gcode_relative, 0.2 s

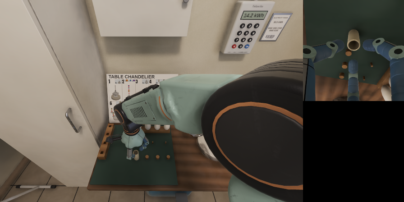R 351 284 90, 0 0 -100, 97 -26 0, 36, tips 0 -26 146, 23 13 146, -23 13 146. Base. Head 0 41. Camera 59 210 636, 75 0 -66, 0 -100 0

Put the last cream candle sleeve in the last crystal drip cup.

G91 G1 X-0.1 Y0.0 Z-17.5 A0.0 B0.0 C0.0 S36.1
